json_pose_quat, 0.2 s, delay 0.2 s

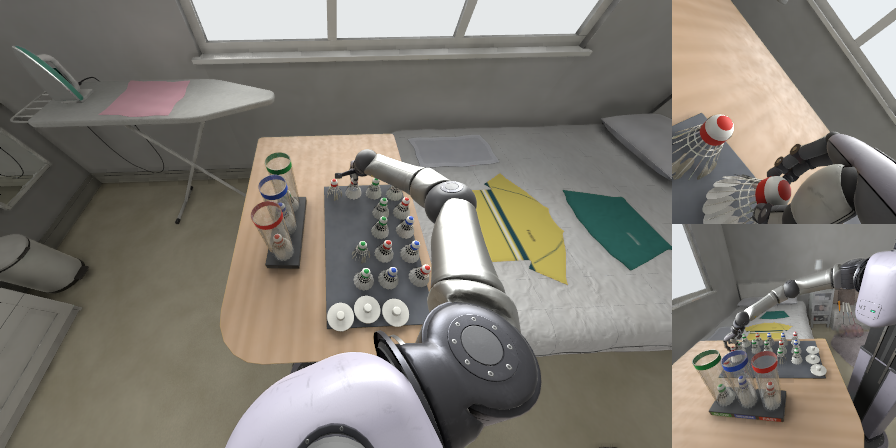R 655 -306 101, 0 0 -100, 96 -29 0, 21, tips 13 19 105, 20 52 106, 5 53 106, -9 34 55. Base. Head -21 57. Camera 117 -27 734, 50 -19 -84, -36 -93 0
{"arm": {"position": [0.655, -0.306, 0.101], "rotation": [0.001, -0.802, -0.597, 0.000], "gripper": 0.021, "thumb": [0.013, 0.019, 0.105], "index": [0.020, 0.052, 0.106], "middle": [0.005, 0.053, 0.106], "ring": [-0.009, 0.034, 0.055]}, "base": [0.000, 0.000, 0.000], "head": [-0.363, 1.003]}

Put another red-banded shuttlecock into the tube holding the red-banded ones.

{"arm": {"position": [0.611, -0.253, 0.192], "rotation": [0.001, -0.749, -0.663, -0.001], "gripper": 0.007, "thumb": [0.013, 0.023, 0.104], "index": [0.020, 0.051, 0.105], "middle": [0.005, 0.052, 0.105], "ring": [-0.009, 0.034, 0.053]}}
